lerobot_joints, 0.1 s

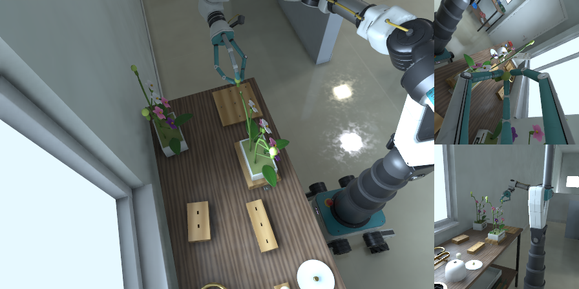R joints 59 76 -45 81 153 -98 -17, 474 -343 359, -10 94 -31, 87 23 44, 16, tips 0 -14 199, 13 7 199, -13 7 199. Torso joints 402. Base. Camera 587 269 1079, 0 -48 -88, -98 19 -10
{"j1.pos": 58.7, "j2.pos": 75.5, "j3.pos": -45.0, "j4.pos": 81.4, "j5.pos": 152.7, "j6.pos": -97.7, "j7.pos": -17.1, "grip.pos": 9, "thumb_x.pos": 0.0, "thumb_y.pos": -14.5, "thumb_z.pos": 198.6, "index_x.pos": 12.7, "index_y.pos": 7.4, "index_z.pos": 198.9, "middle_x.pos": -12.6, "middle_y.pos": 7.3, "middle_z.pos": 199.4, "t1.pos": 401.8, "forward.pos": 0.0, "left.pos": 0.0, "turn_left.pos": 0.0}

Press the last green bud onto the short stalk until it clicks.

{"j1.pos": 56.5, "j2.pos": 76.4, "j3.pos": -44.6, "j4.pos": 83.0, "j5.pos": 155.7, "j6.pos": -95.7, "j7.pos": -20.5, "grip.pos": 1, "thumb_x.pos": 0.0, "thumb_y.pos": 4.8, "thumb_z.pos": 191.7, "index_x.pos": -12.4, "index_y.pos": -7.5, "index_z.pos": 187.8, "middle_x.pos": 13.6, "middle_y.pos": -7.9, "middle_z.pos": 187.7, "t1.pos": 401.8, "forward.pos": 0.0, "left.pos": -0.1, "turn_left.pos": 0.0}
